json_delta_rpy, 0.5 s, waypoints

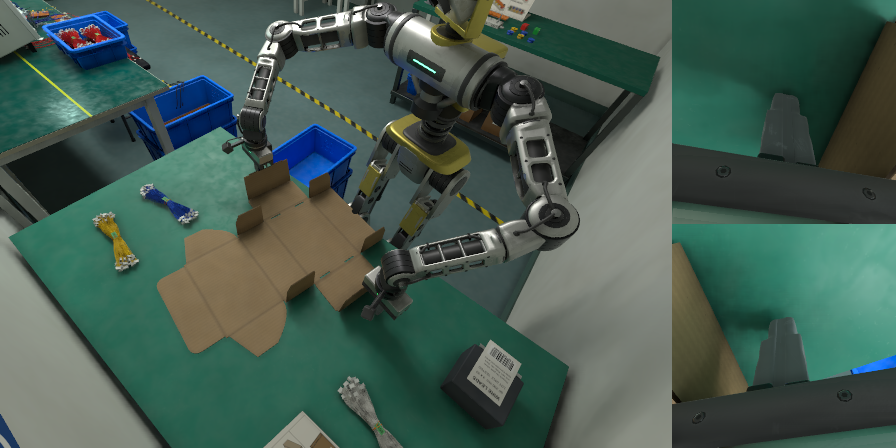R 464 -257 26, 0 0 -100, 0 -100 0, 0. L 468 318 26, 0 0 -100, 0 -100 0, 0. Base. Camera 806 457 787, -44 -43 -79, -78 62 9

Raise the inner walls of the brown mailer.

{"right": {"position": {"x": 0.0, "y": 40.6, "z": -14.4}, "rotation": {"roll": -0.1, "pitch": -0.1, "yaw": 0.0}}, "left": {"position": {"x": 0.4, "y": -40.3, "z": -14.1}, "rotation": {"roll": 0.1, "pitch": -0.1, "yaw": 0.1}}, "base": {"forward": 0.1, "left": 0.0, "turn_left": 0.0}}
